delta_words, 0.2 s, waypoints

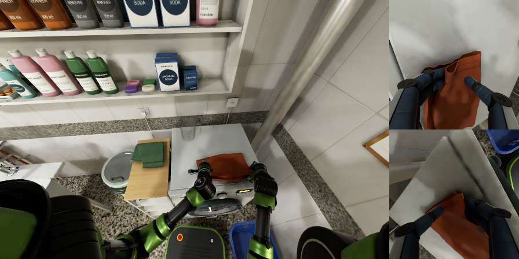R 334 761 335, 0 92 39, -43 35 -83, 37, tips 0 -28 145, 12 26 146, -12 26 146. L 58 756 344, 6 91 42, 2 -42 91, 37, tips 0 28 146, 12 -26 147, -12 -26 147. Base. Head 5 48. Camera 1674, 0 74 67, 100 0 0

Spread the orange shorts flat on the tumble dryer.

R up 9 near 4 open 1t500500500i500501500m500501500 L left 1 up 9 near 4 open 1t500501499i500500501m500500500 B500500500
